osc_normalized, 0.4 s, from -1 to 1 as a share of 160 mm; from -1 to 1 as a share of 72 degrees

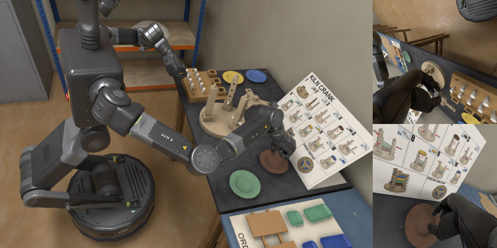R 645 -435 868, 0 2 -100, 77 -63 -1, 10, tips 15 29 124, 15 64 126, 6 43 74, -10 40 66, -21 39 60. L 414 51 981, 83 12 -54, 22 83 52, 7, tips 15 -36 124, 24 -60 126, 6 -58 125, -10 -42 57, -22 -42 51. Base. Camera -35 -819 1669, 35 59 -73, 91 -40 11

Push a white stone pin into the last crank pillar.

[0.000, -0.008, -0.007, -0.005, -0.002, -0.005, 0.81, 0.000, 0.000, 0.000, 0.000, 0.000, 0.000, 0.000, 0.000, 0.000, 0.000, 0.000, 0.000, 0.000, 0.000, 0.000, -0.165, -0.605, -0.296, 0.172, -0.301, -0.248, 1.00, 0.000, 0.000, 0.000, 0.000, 0.000, 0.000, 0.000, 0.000, 0.000, 0.000, 0.000, 0.000, 0.000, 0.000, 0.000, 0.000, 0.000, 0.000]
